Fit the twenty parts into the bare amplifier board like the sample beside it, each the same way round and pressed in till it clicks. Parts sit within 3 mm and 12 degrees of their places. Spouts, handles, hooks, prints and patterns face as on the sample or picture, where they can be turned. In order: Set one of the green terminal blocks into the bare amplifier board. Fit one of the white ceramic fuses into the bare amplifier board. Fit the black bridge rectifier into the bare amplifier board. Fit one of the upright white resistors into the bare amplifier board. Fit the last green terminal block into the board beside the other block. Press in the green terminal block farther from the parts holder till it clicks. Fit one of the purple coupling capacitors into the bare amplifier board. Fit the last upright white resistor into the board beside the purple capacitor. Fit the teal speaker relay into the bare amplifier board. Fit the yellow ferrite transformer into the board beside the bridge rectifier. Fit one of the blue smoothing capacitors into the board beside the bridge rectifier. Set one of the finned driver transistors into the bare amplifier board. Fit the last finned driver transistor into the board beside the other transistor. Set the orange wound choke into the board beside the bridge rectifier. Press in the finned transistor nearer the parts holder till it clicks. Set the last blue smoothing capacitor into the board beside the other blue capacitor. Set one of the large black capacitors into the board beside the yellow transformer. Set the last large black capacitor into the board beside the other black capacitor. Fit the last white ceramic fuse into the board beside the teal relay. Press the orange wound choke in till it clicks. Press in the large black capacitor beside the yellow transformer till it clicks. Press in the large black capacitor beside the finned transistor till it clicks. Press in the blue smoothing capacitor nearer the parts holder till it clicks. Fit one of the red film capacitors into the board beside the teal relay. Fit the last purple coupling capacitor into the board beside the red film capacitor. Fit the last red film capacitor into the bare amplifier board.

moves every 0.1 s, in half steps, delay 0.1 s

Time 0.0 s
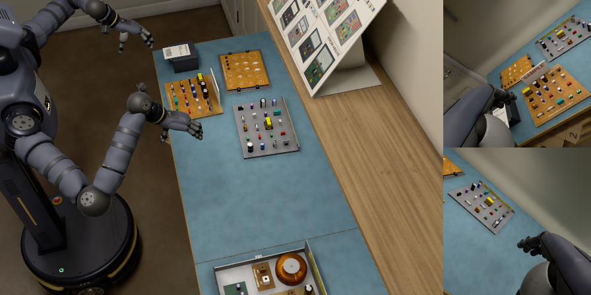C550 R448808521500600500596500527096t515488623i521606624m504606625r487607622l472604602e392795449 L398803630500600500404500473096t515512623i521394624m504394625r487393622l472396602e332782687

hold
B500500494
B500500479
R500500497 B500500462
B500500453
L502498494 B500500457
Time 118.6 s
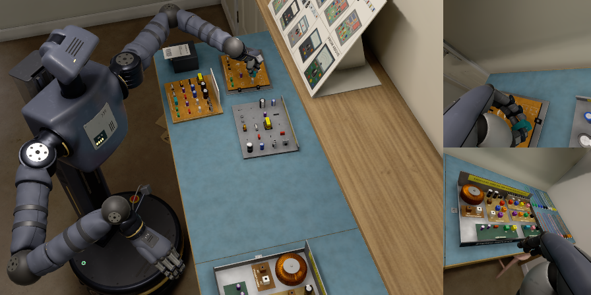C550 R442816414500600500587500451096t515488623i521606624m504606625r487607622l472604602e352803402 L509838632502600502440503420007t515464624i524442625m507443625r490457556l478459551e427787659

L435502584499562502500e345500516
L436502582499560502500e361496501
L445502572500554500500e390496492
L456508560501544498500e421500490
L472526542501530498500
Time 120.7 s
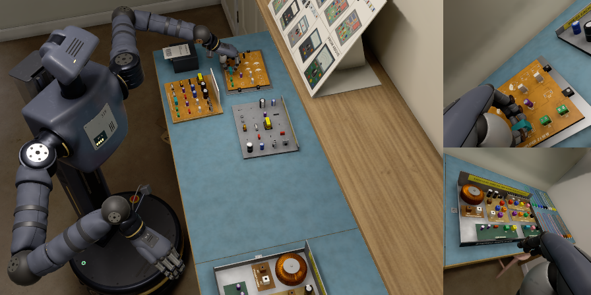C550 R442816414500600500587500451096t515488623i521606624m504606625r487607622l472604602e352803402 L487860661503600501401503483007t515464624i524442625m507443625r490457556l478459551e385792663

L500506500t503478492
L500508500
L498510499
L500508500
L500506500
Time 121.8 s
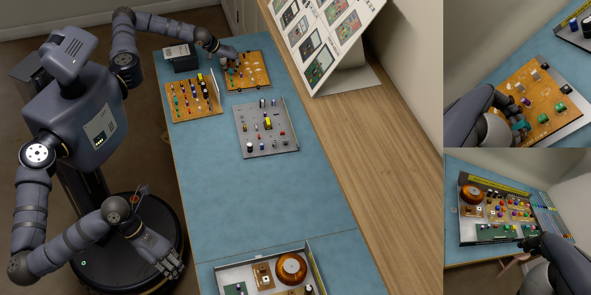C550 R442816414500600500587500451096t515488623i521606624m504606625r487607622l472604602e352803402 L487863661504600501401504484006t515464624i523443625m506443625r490457556l478459551e385792663

L499536502t504471486
L499538502
L499538502
hold
hold
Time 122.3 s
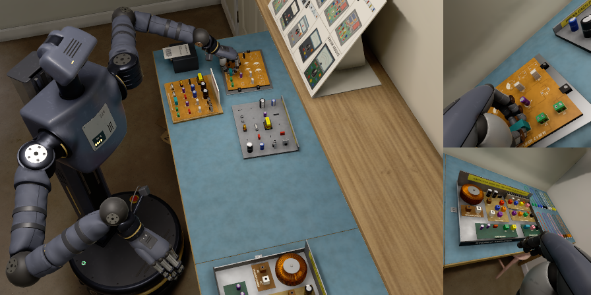C550 R441816413500600500587500451096t515488623i521606624m504606625r487607622l472604602e352803402 L487864660505600501401505484006t514464623i524443624m505444624r490457556l478459551e386793663

hold
L499526502e503508500
L500516500e498510499
L500510500e498506499
L500506500t503477491i498510496m500510495e497498500
Lt501492498i499503499m500504499
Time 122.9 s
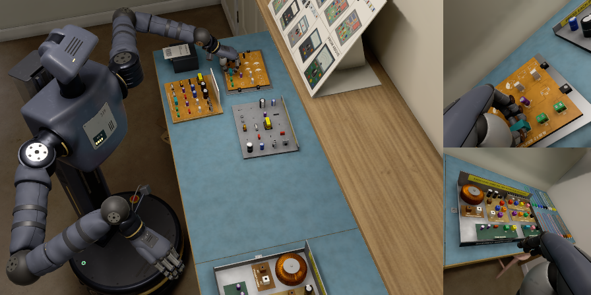C550 R442816414500600500587500451096t515488623i521606624m504606625r487607622l472604602e352802402 L487863661504600501401504484006t514464623i524443625m505443624r490457556l478459551e385794663

Lt500501500i500499500m500499500
Lt500502500i500498500m500498500
Lt500503500i500497500m500497500
Li500497500m500497500
hold
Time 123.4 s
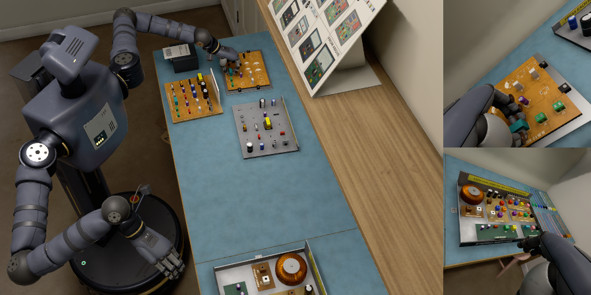C550 R442816414500600500587500451096t515488623i521606624m504606625r487607622l472604602e352803402 L487864660503600501401503484012t514468624i524440625m506441625r490457556l478459551e385793663

Lt500501500m500498500r500502502l500501501
Lt501501500i500499500m500498500r500501504l500501503
Li500498500r500502507l501502506
L500496500m501498501r500501506l500500504
L500484500t500501501r500501503l500500502
L500472500r500500502l500500502
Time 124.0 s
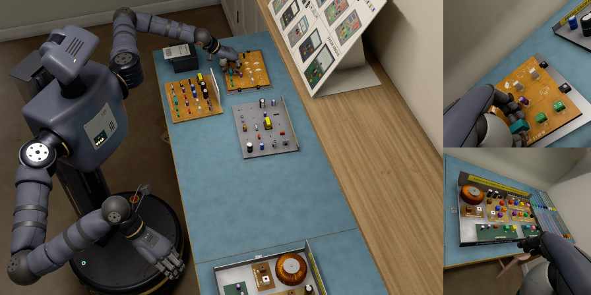C550 R442816414500600500587500451096t515488623i521606624m504606625r487607622l472604602e352803402 L487864660503600501401503484017t515469624i524437625m506437625r490459562l478460556e385793663

L500450500i500500501r500500502
L500432500t500503500i500496501m500497500
L501426496r500500502l501500502e490484499
L506432487
L515452468
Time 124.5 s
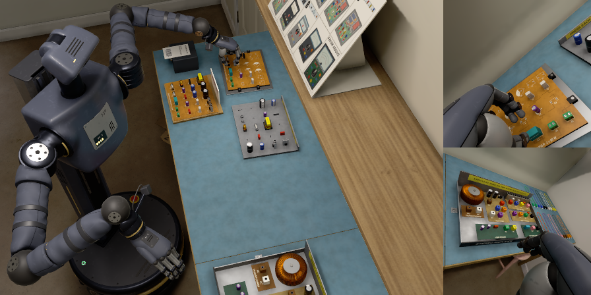C550 R442816414500600500587500451096t515488623i521606624m504606625r487607622l472604602e352803402 L488849660503600501401503484023t515472625i524434626m507434626r490459565l478460558e383789662

L526474446
L537490424
L546498408e564506508
L548500399e580510506
L550500397e588508502
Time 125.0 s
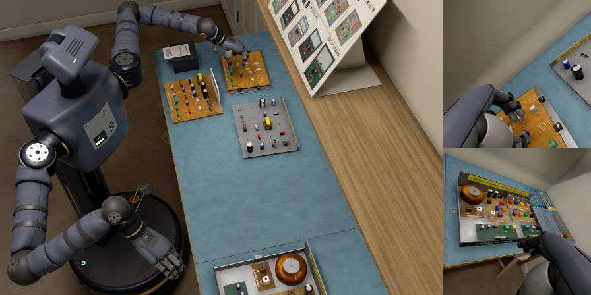C550 R442816414500600500587500451096t515488623i521606624m504606625r487607622l472604602e352803402 L496842643503600501401503484025t514473625i524433626m507433626r490459566l479460559e393787664

L550500397e596504496
L548502396e601502490
L548502396e604500482
L548508396e606500473
L550524397e608502461
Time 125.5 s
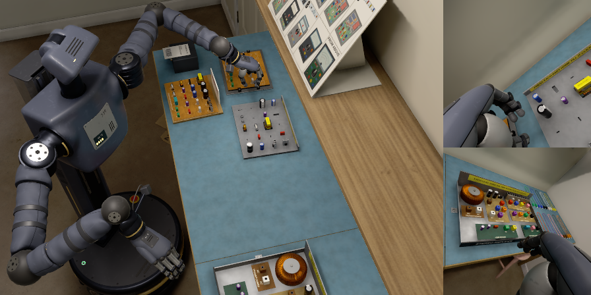C550 R442816414500600500587500451096t515488623i521606624m504606625r487607622l472604602e352803402 L509842614503600501401503484025t514473625i524433626m507433626r490459566l479460559e420788661

L548540399
L543550408
L536552422
L525540447500500497500
L513524469
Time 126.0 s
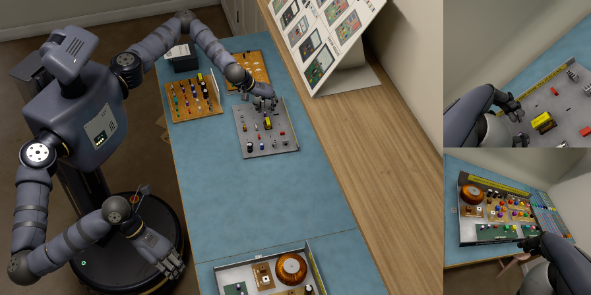C550 R442816414500600500587500451096t515488623i521606624m504606625r487607622l472604602e352803402 L522853588503600501401503484025t514473625i524433626m507433626r490459566l479460559e448790648

L506510487
hold
hold
L497508500
L497514500
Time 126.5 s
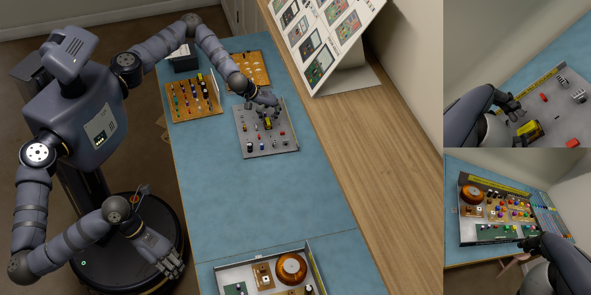C550 R442816414500600500587500451096t515488623i521606624m504606625r487607622l472604602e352803402 L524856584504600501401504484025t515473625i524433626m507433626r490459566l479460559e452791645

L500518500
L500518500
L500514500
L500508500
L500504500
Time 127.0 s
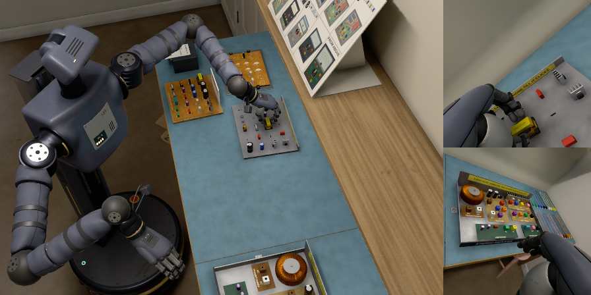C550 R442816414500600500587500451096t515488623i521606624m504606625r487607622l472604602e352803402 L524861584504600501401504484025t515473625i524433626m507433626r490459566l479460559e453792645

hold
hold
Lt500494500i500506500m500505500
Li500507500m500506500
Lt500494500i500507500m500506500
Lt501496499i499503499m500502499
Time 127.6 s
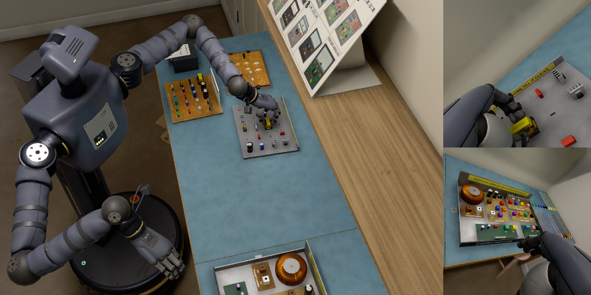C550 R442816414500600500587500451096t515488623i521606624m504606625r487607622l472604602e352803402 L524861584504600501401504484019t515470625i524436626m507436626r490459566l479460559e453792645

L499500502t501491497i499504498m499503498r500500499l500500499
L499494502r500500498l500500498
L500486500t501491498i500505499m500505499r500500497
L500478500t501493499i500505500m500505499r500500497l500500498
L500470500t501493498i499505499m500506498l500500498
